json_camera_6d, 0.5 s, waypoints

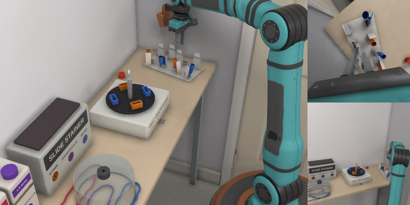R 116 -260 1715, 1 80 60, -66 46 -60, 22. Camera 943, 0 -80 -60
{"arm": {"position": [0.116, -0.260, 1.715], "rotation": [0.752, 0.393, -0.529, -0.659, 0.459, -0.596], "gripper": 0.022}}

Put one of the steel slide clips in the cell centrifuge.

{"arm": {"position": [0.115, -0.228, 1.735], "rotation": [0.771, 0.380, -0.512, -0.637, 0.468, -0.612], "gripper": 0.022}}
